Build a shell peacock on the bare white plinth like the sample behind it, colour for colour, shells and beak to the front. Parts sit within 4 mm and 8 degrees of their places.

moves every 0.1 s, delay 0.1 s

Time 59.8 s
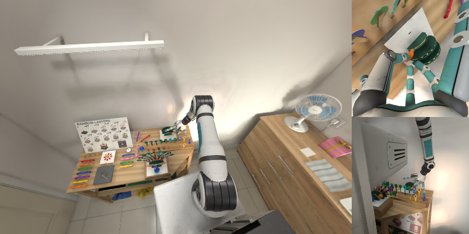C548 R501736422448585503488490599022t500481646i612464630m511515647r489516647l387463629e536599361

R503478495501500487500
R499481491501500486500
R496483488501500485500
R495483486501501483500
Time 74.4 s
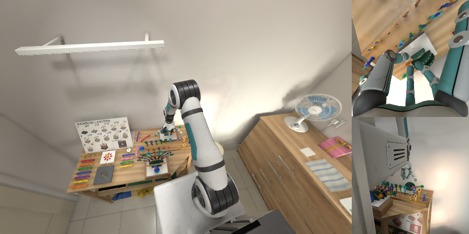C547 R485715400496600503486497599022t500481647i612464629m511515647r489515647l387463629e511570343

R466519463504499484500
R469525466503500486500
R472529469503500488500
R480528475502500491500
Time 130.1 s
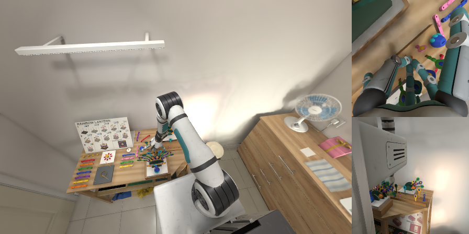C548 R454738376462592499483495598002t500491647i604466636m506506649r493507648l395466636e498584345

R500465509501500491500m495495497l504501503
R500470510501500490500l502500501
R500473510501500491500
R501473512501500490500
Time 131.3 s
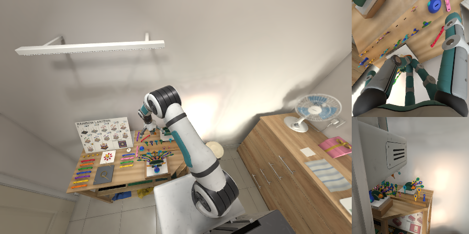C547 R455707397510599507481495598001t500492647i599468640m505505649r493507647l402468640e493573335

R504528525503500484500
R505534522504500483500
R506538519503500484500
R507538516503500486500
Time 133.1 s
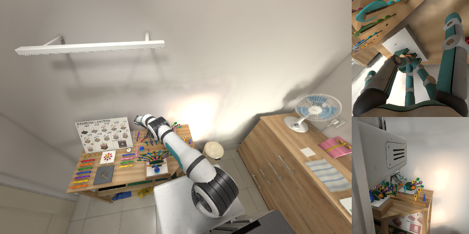C548 R461736415550585515479496598001t500492647i599468640m505505649r493507647l402468640e483621343

R502499499502499504500
R502498499502499504500
R502498498502499504500
R501498498502499504500
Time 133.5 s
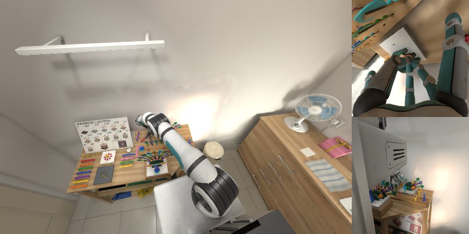C548 R462736415546587517478492597001t500492647i599468640m505505649r493507647l402468640e483617343

R502499498502499504500
R502498499502500504500
R502498499502500504500
R502498500502499503500
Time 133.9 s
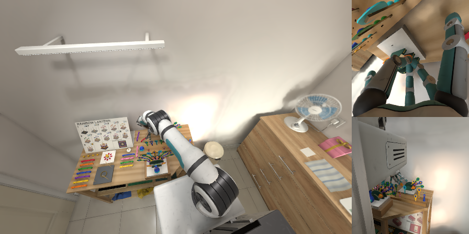C548 R462736415541589520478488597001t500492647i599468640m505505649r493507647l402468640e484611343

R502499499502499503500
R502499499502499504500
R502499499502499504500
R503499499502499504500
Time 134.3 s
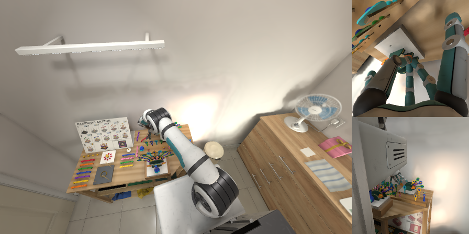C548 R462736415536590523477484596001t500492647i599468640m505505649r493507647l402468640e485607344

R503499499502499503500
R504501500501500502500
R506503500
hold
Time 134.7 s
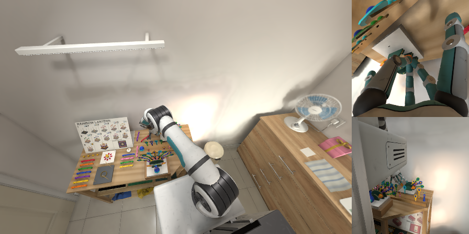C547 R462736415532591526477481595001t500492647i599468640m505505649r493507647l402468640e486605344

R503500499
hold
hold
hold
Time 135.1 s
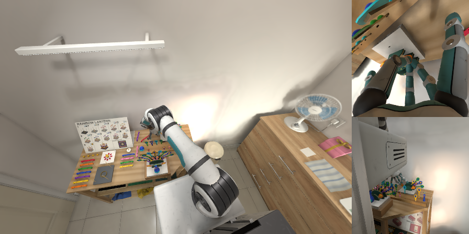C548 R463737415532591526477481596001t500491647i599468640m505505649r493507647l402468640e486605344

R504501500
R507502501501500500500
R508504501
R507503501
R505502500500499500500
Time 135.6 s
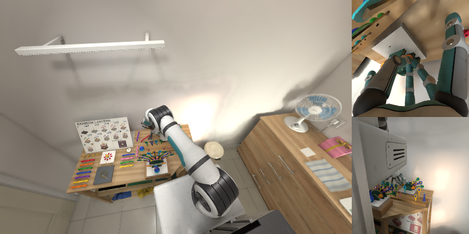C548 R465738416532591526477480595001t500492647i599468640m505505649r493507647l402468640e487605345

hold
hold
hold
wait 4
Rt500502499m498498499r502499499
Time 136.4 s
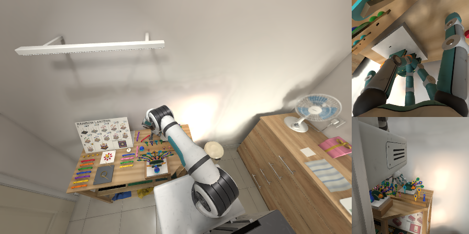C548 R466739416532591527476480595001t500492647i599468640m505505649r493507647l402468640e487605345

Rt500501500m500499500r500499500
Rt500499500m500501499r500501500
Rm501501499r500501500
Rt500499499m501501498r500501499
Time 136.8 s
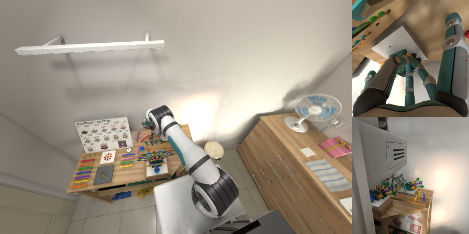C548 R466739416532591527476480595004t500490647i599468640m506506648r492507648l402468640e487605345

Rt500498500m501502499r499501500
Rt500495500i501500499m503504499r497504500l499500499
Rt500492500i507498495m504508500r497507500l492498495
Rt500493500i510497492m504508500l491497494
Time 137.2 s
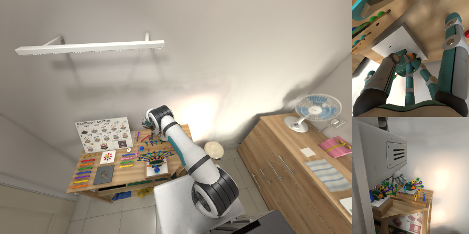C548 R466739416532591527476480595009t500487647i600468640m508508647r490510647l401468639e487605345

Ri510496492m503506500l491497494
Ri507497494r499502500l493498494
Ri505498496l495499495
Rm500501500
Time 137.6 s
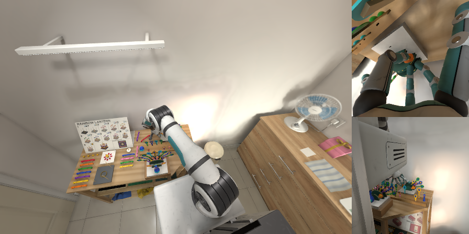C548 R466739416532591527476480595021t500481647i611464630m511515647r489515647l391465633e487605345

Rl498499498
Rl498499498
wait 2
R499490498500500501500l495499495
R498480496500500502500
R502467493498500506500
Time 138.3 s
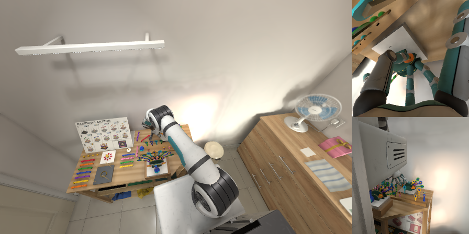C548 R466738416531591527476480595022t500481647i613463629m511515647r488515647l392465634e487604345

R509460490496500511500
R516457488495500515500
R520460486494499517500
R523466485493499517500
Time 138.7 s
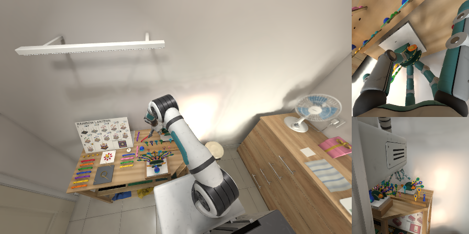C548 R469721411515597521479482596022t500481647i613463629m511515647r488515647l392465633e498580342

R525472484493499517500
R527478482493499517500
R528481481493500517500
R530481479494500516500
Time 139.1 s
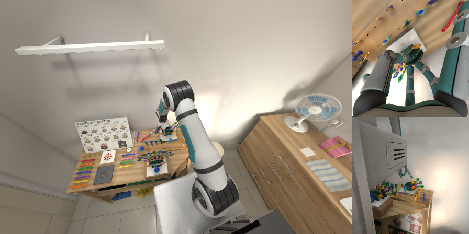C548 R477711405494599513481486597022t500481647i613463629m511515647r488515647l392465633e508568341

R532480477494499515500
R528480479495499513500
R521482484497499510500
R512487491498499505500
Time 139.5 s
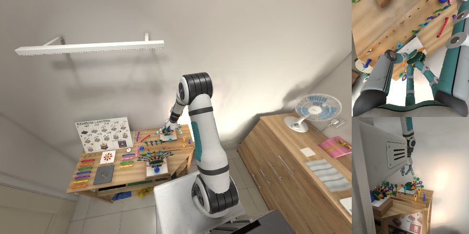C547 R490702396471596504484491598022t500481647i613463629m511515647r488515647l392465633e524557337

R505494496
hold
hold
hold
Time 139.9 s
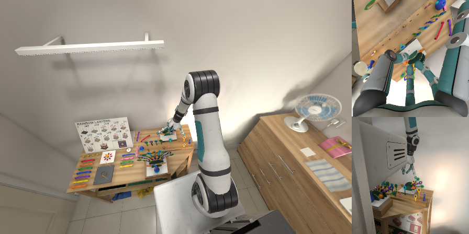C547 R492700394468595503483491598022t500481647i613463629m511515647r488515647l392465633e525557336

B500504500
B499514500
B497527500
B496538501
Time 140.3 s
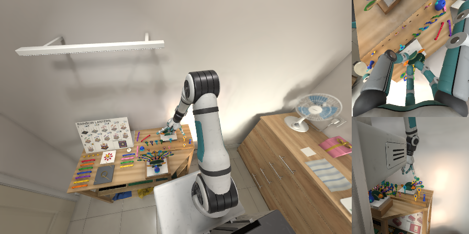C548 R491700394468595503483492598022t500481647i613463629m511515647r488515647l392465633e523557335

B496547501
B495553501
B495556500
B495555501
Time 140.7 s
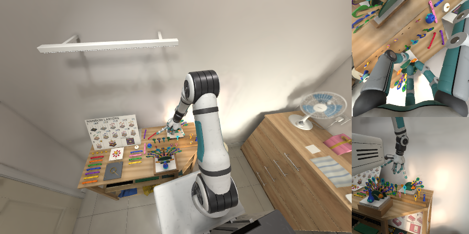C548 R491700394468595503483492598022t500481647i613463629m511515647r488515647l392465633e525557336

B495552501
R502499500500500501500 B495545501
B496536500
B498525500
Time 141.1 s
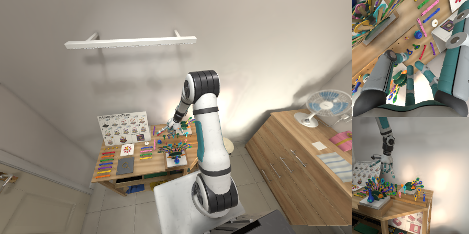C547 R492700394468595503483492598022t500481647i613463629m511515647r488515647l392465633e526556336

R503500500 B499512500
hold
hold
hold
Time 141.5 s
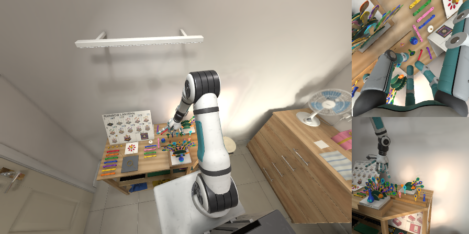C547 R493700395468595503483492598022t500481647i613463629m511515647r488515647l392465633e527557337

hold
hold
hold
hold
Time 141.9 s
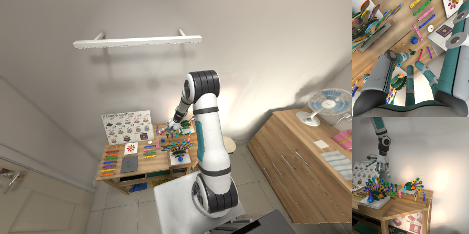C547 R492700394468595503483492598022t500481647i613463629m511515647r488515647l392465633e525557336

hold
R501500499
R501505499e500506500
R501512499e500514500
R501519499e500521501
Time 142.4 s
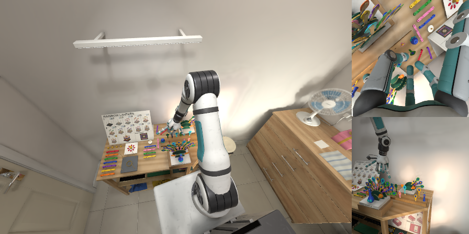C547 R492700394468595503483492598022t500481647i613463629m511515647r488515647l392465633e525558336

R501524500e499524503
R501525500e499524503
R501523499e500523502
R501519499e500521500
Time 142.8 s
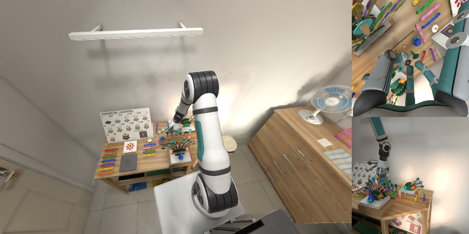C548 R492702394468595503483492598022t500481647i613463629m511515647r488515647l392465633e525558337

R501519499e500521500
R501519499e500521500
R501520499e500522500
R501517499e500520498
